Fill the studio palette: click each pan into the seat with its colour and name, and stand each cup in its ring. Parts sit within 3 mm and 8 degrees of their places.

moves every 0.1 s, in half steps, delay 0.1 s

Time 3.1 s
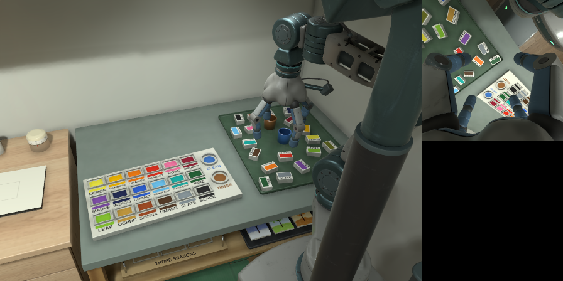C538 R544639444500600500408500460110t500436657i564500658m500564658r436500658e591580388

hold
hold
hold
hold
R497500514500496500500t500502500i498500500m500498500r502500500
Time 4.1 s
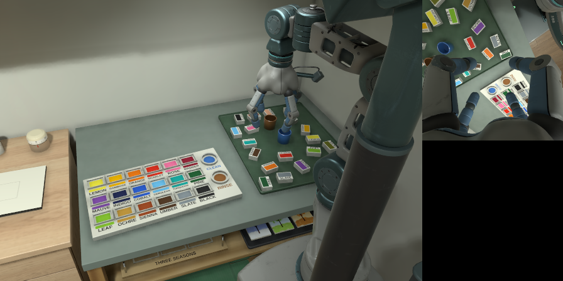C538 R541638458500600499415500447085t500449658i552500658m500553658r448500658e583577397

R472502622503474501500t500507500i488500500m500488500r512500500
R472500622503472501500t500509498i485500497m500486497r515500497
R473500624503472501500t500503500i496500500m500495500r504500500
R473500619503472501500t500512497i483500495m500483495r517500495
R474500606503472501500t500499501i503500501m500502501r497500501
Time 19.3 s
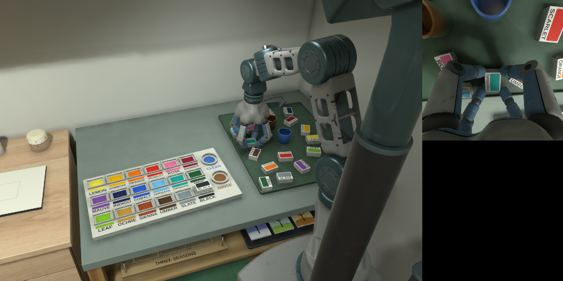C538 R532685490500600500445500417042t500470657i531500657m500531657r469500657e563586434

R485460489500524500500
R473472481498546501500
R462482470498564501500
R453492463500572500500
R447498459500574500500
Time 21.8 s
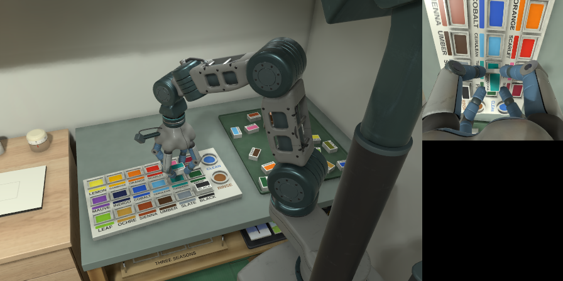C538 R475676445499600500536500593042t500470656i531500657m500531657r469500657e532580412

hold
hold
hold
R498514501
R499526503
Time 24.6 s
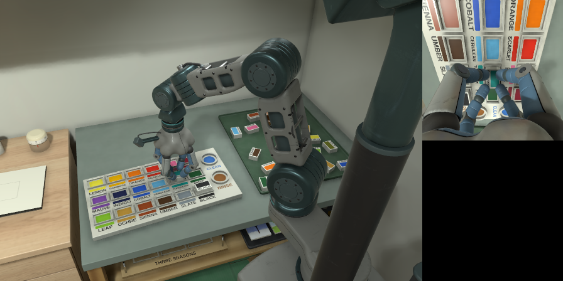C538 R474680445499600500539500592024t500478656i521500656m500521656r479500656e529581413

Rt500508497
R504516509i494500497m500493497r506500497
R505496513t500502501
R505482511
R503474501r503500499
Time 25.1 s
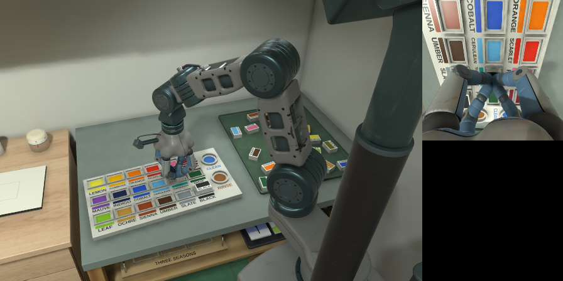C538 R474681445499600499539501592006t500486652i511500651m500511651r489500651e529581413

R499476498t500496501i503500501m500502501r497500501
R497484499t500485504i516500505m500515505r484500505
R498490501t500479505i524500506m500524506r476500506
Rt500482504i522500505m500522505r478500505
Rt500490501m500514502
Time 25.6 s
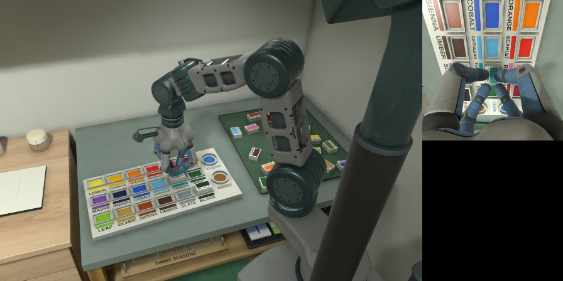C538 R474676445500600500539500592030t500474656i523500655m500523655r477500655e531580412

hold
R500498500
R500482500
R502464499
R514458498500492500500e528494495
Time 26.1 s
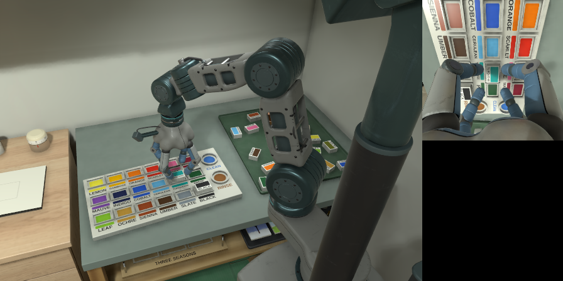C538 R474675445500600500539500592054t500464657i536500658m500536657r464500657e531580412

R532464498499480498500
R564474498500460500500
R590486493500444500500
R610494494500438500500
R619504495499438498500
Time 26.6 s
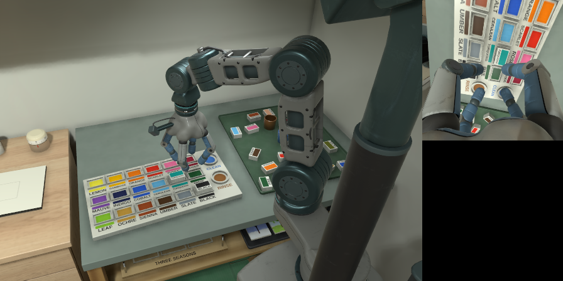C538 R487666444500600501513500599054t500464657i536500658m500536657r464500657e545578409

R622512491499438498500
R622518491499436498500
R623522493499436498500
R621526494499438498500
R605528494499438498500
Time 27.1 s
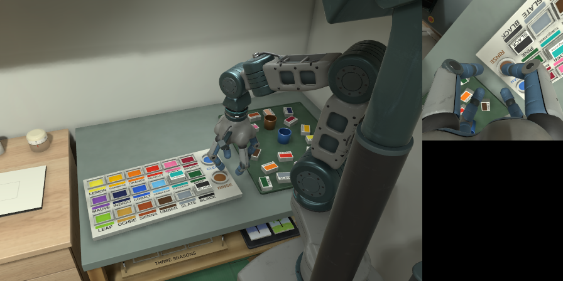C538 R519670443499600501456499590054t500464657i536500658m500536657r464500657e572577401

R586526495498440496500e559500491
R559522497499452498500e543496504
R538518497499470498500e526496505
R516510498499486498500
hold
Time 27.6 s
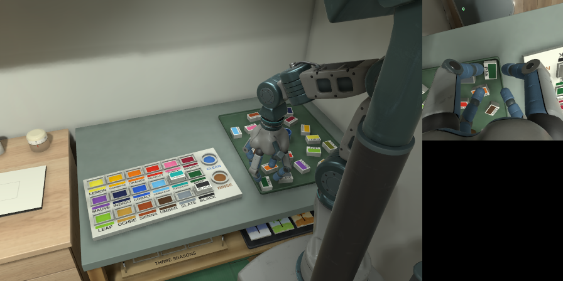C538 R539676442500600500420500560054t500464657i536500658m500536657r464500657e586577398

R500500500500500500500
hold
R500502500
R501516502
R501532502e492496518
R500536500501500502500e492496523
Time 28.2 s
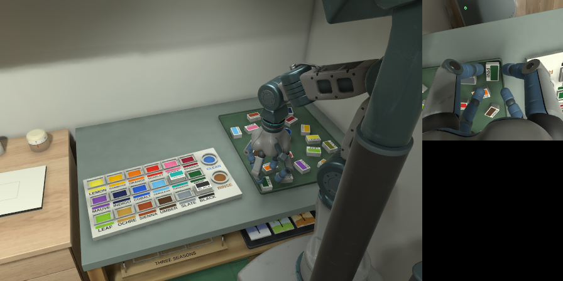C538 R540678442500600500419500559054t500464657i536500658m500537657r464500657e586577399

R502530499e493498520
R499522498e493500516
R500516500
R500510500
Rt500505500i495500500m500495500r505500500
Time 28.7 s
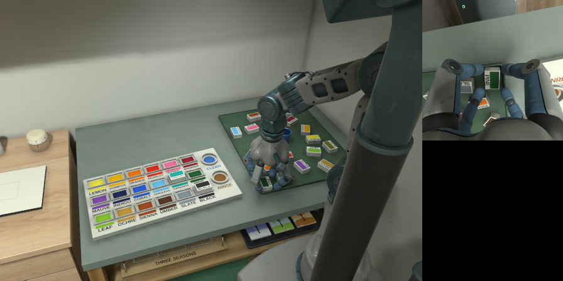C538 R540685442500600501419500559054t500464657i536500658m500537657r464500657e584577403

Ri499500500
Rm500495500r505500500
R501502502500500500500t500505500m500495500r505500500
Rt500505500m500500499r500500499
Rt500505500r499500500
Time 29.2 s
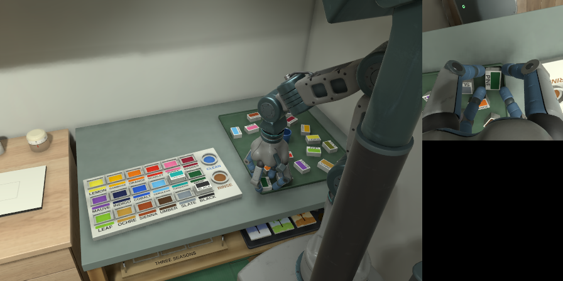C538 R540686442500600500419500559046t500468657i536500658m500533658r468500658e583577404

Rt500503498i492500497m500492497r508500497
Rt500507497i484500495m500484495r516500495
R498500501t500510495i478500492m500478492r521500492
R500480500r519500492
R498460501500502500500
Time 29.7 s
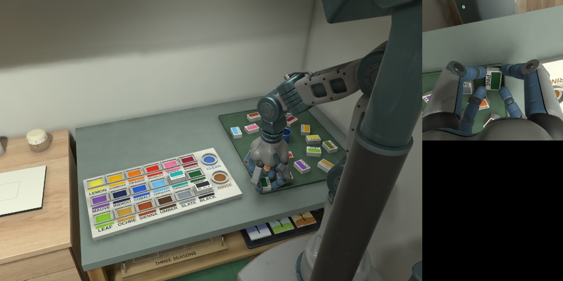C538 R540686442500600500419500559040t500472656i534500657m500531657r470500657e583577404

R488454503500512500500
R470462506500524500500i481501493
R438472512500546500500i481501493
R410482517500566500500
R389492519500576500500e421504550
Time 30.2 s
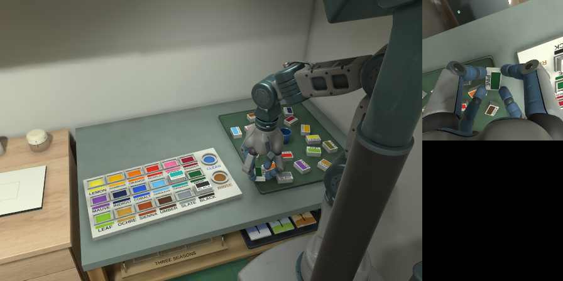C538 R533676443500600500432499573040t500472656i534500657m500531657r470500657e583577403

R381498521500576500500
R379500521501576502500i481501492r519501492
R377500522501578502500t500508497i481501492r519501492
R393502518501578502500i481501492r519501492
R414504516501574502500i481501493m501481493r519501492
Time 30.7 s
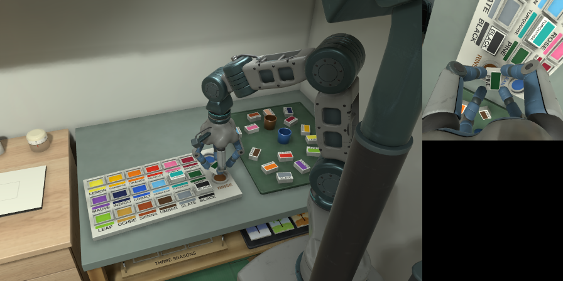C538 R502675448501600500496500600040t500472656i534500657m500531657r470500657e558579415

R440504512501556502500i481502493m501481493r519501492
R464504506501536502500i481502493m501481492r519501492
R484502504501518502500i481502493m501481492r519502492
Ri481502493m501481492r519502492
R500500500i481502493m501481492r519502492
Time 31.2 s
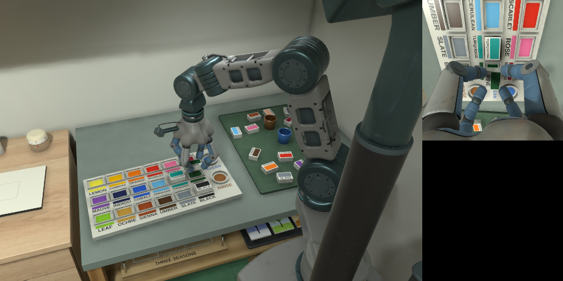C538 R487676451500600500540500592040t500472656i534500657m500531657r470500657e545582418

Ri481502492m501481492r519502492
R502502499500498500500i481502492m501481492r519502492
R504512498502492499500i481502493m501481492r519502492
R505524496502488499500i481502493m501481492r519502492
R503526497500492500500i481502493m501481492r519502492
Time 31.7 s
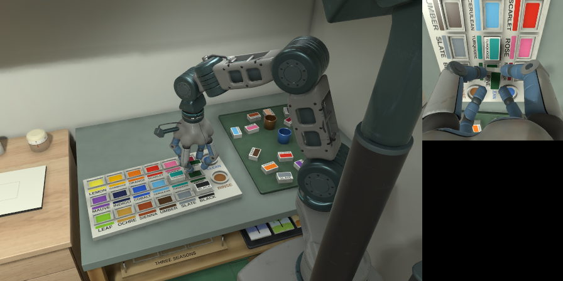C538 R488677451500600500538500593040t500472656i534500657m500531657r470500657e545582418

R502522499i481503493m501481492r519502492
R500516500i481503492m501481492r519502492
R499510498t500506498i485502495m501485494r515502494
Rt500502499i495501498m500495498r505501498
R500502500t500499500i501500500m500501500r499500500
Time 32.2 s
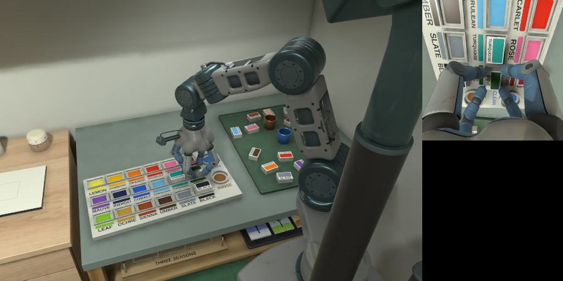C538 R488682450500600500534500594040t500472656i534500657m500531657r470500657e544583419

Rt500497500i503500500m500503500r497500500
Rt500495500i505500500m500505500r495500500
Rm500504500
Ri502500500
Rt500497501i498500500r498500500
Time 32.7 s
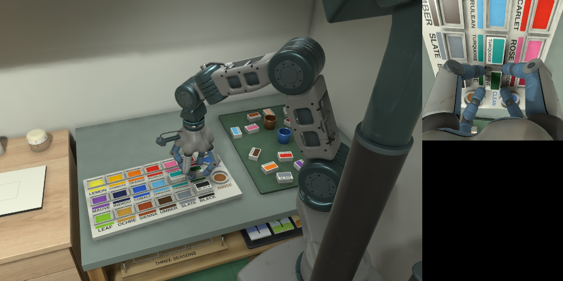C538 R488682450500600500534500594049t500467656i539500657m500536657r465500657e543583419

R500498500t500497501i498500500m500501500
R500488500500502500500t500497501
R500478500500506500500t500505500i495500500m500494500r506500500
R498480501500506500500t500511500i488500500m500488500r512500500
R498488501500506500500t500512500m500488500r512500500
Rt500511500i488500500m500488500r512500500
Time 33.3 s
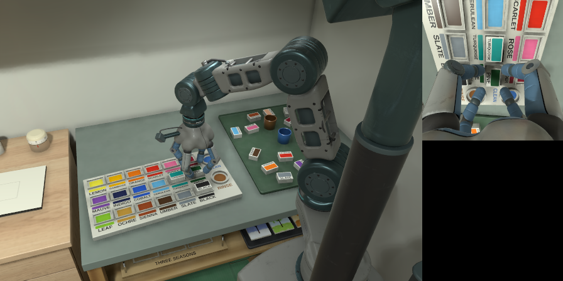C538 R488679450500600500537500593044t500469657i533500657m500532657r468500657e545582419

Rt500505500i495500500m500495500r505500500
R500508500t500504500i495500500m500495500r505500500
R500518500i498500499m500497499r502500499
R500528500t500505498i492500497m500492497r508500497
R501538502t500502499i497500499m500497499r503500499
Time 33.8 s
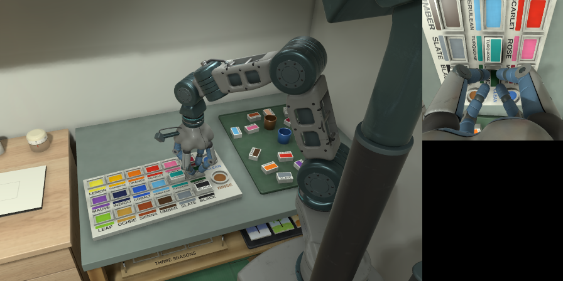C538 R488680450500600501539500592023t500479657i523500657m500522657r479500657e544582419

R501542502t500506497i491500496m500491496r509500496
Rt500509497i487500494m500486494r513500494
R502522504t500510496i486500493m500485493r515500493
R504500509i491500495r510500495
R506484508t500504499r506500497
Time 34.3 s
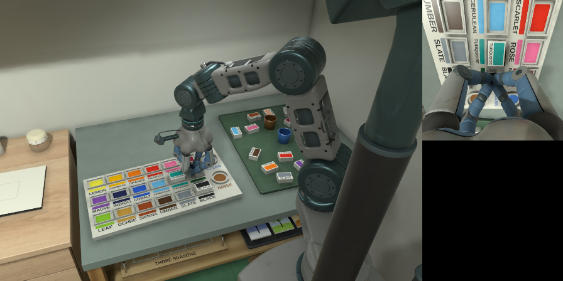C538 R487681449499600500538500593005t500487653i511500652m500511652r490500652e543582419

R503474503i495500497m500493497
R499476498t500497501i502500500m500500499r499500500
R500484500t500485503i515500503m500514503r485500503
Rt500477504i524500505m500524505r475500505
Rt500480503i523500505m500523504r477500504
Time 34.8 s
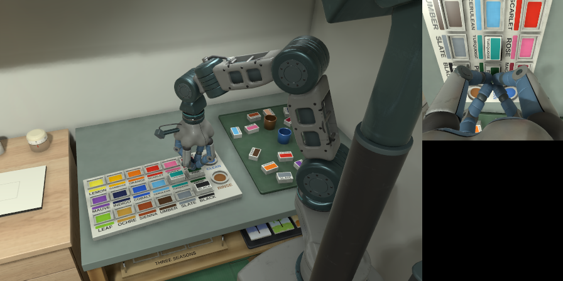C538 R488677451500600500539500592011t500483654i514500653m500514653r487500653e545581418

hold
Rr493500501
R500496500
R500480500i501500500
R501464502500502500500
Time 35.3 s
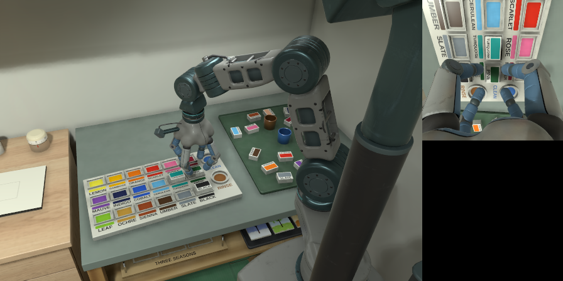C538 R488676451500600501539500592054t500464657i536500658m500536657r464500657e545581418

R513460505500508500500
R529464514500514500500
R557474528500526500500
R580484543500538500500
R599498552499542498500
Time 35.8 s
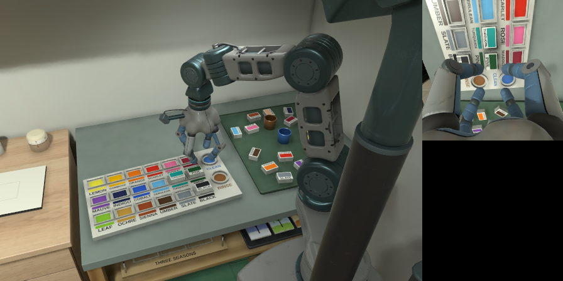C538 R494667454500600501548499587054t500463657i537500658m500537657r464500658e552579416

R610508557499544498500e559500506
R612518556500544500500
R610524557500542500500
R594530550500542500500
R578534542500542500500
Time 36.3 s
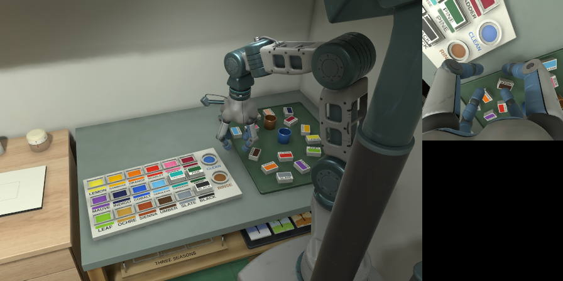C538 R522669469500600500579500562054t500464657i537500658m500537657r464500658e566579417

R557530528500532500500
R535524516499520498500
R514514507
R503504503502502499500
hold
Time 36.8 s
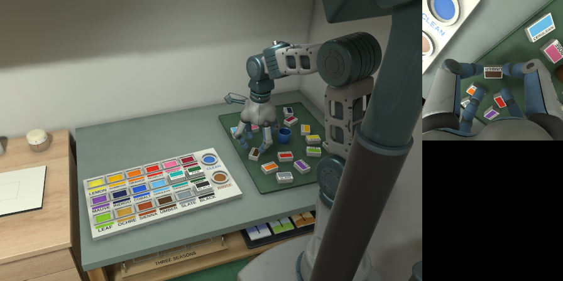C538 R535676476500600499591500540054t500464657i537500658m500537657r464500658e569580421

hold
R500518500
R502534499
R502538499
R500532500
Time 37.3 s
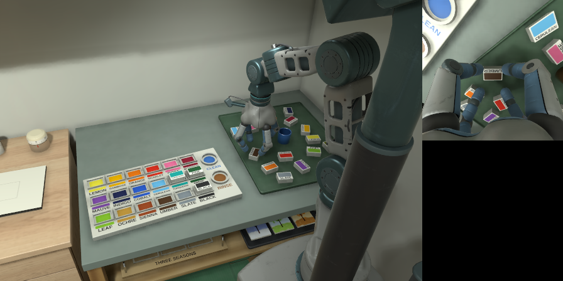C538 R535680476500600500591500540054t500464657i537500658m500537657r464500658e569580422

R500524500
R500516500
R500508500
R500504500t500505500i495500500m500496500r505500500
hold
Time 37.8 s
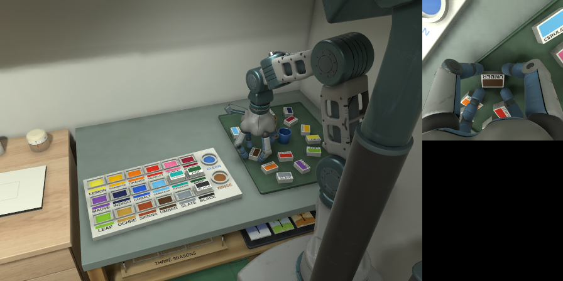C538 R535686476500600500591500540054t500464657i537500658m500537657r464500658e567581424

Rt500505500i495500500m500496500r505500500
Ri495500500m500496500r502500500
Rt500503499i496500498m500497499r505500498
Rt500507497i489500495m500490496r512500495
Rt500511495i483500492m500483493r519500492
Rt500512495i482500493m500482493r519500492
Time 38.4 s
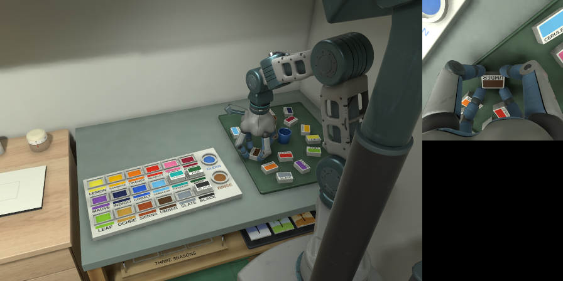C538 R535686476500600500591500540044t500469657i531500657m500532657r468500657e567581424

R500496500
R500478500
R499460498
R491456493500490500500
R479462485500476500500
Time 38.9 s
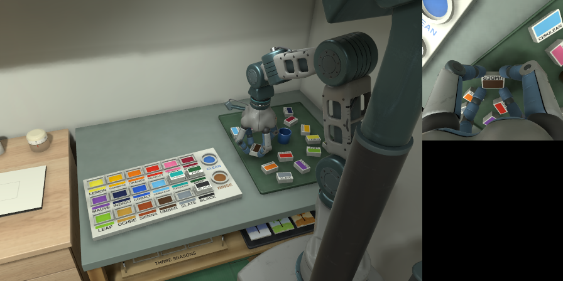C538 R535680475500600500591500541043t500470656i530500657m500532657r469500657e568580422

R457472470500456500500
R441482455499438498500
R429492447499430498500
R423498443498428501500
R421500439498428501500
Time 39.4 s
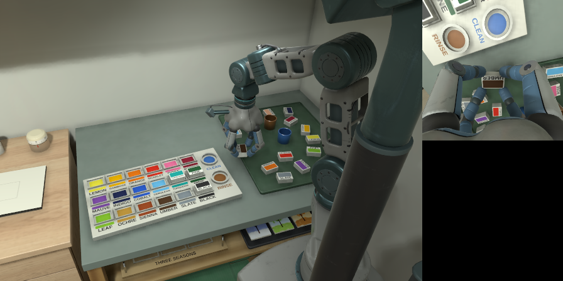C538 R521675465501600501561499580043t500470656i530500657m500532657r469500657e566579417

R421500439498428501500
R419500440500430500500
R420500442500430500500
R419500440500428500500
R421500439498428501500
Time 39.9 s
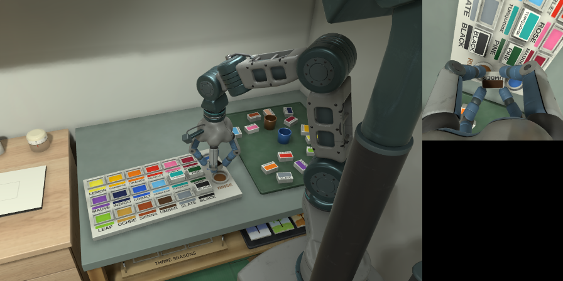C538 R500675449501600501498499600043t500470656i530500657m500532657r469500657e557579415

R422500441498430501500
R422500441498430501500e451512496
R419500440500430500500e448514495
R422500441500428500500
R431502448499428503500
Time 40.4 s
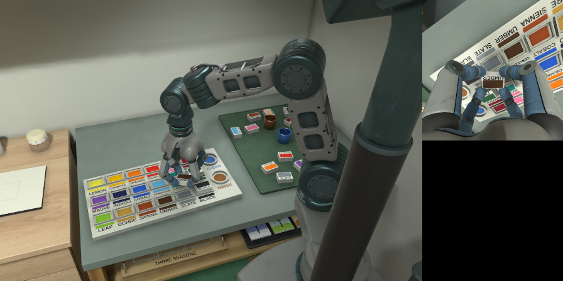C538 R479675433501600500437500578043t500470656i530500657m500532657r469500657e544581413

R444504458498432501500
R463504472500448500500
R475504482501468502500
R488504492501486502500
hold
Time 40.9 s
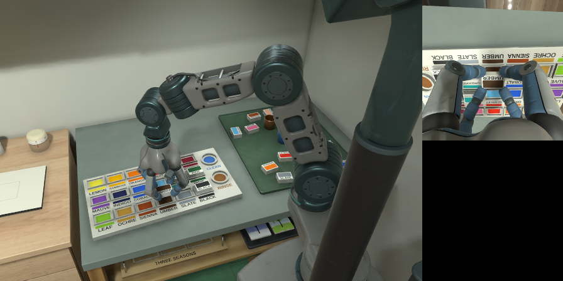C538 R468676424500600500408500540043t500470656i530500657m500532657r469500657e533584411

Ri484500494m499483494
R503498501498500501500t500510496m499483493
Rm499483493
R500500500500500500500m499483493
Rm499483493
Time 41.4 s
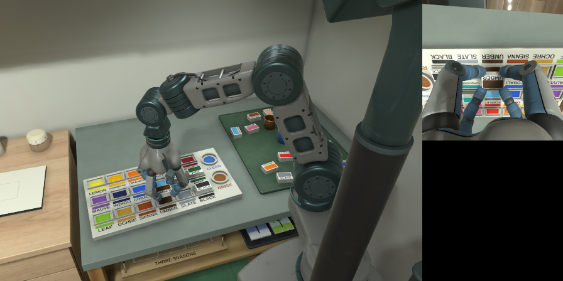C538 R468676424500600500408500540043t500470656i530500657m500532657r469500657e533584411

R500500500m499483493
Rm498483493
Rm498483493
Rm498483493
Rm498483493
Rm498483493
Rm498483493
Rm498483493
R501498502m498483493
R503506501m498483493
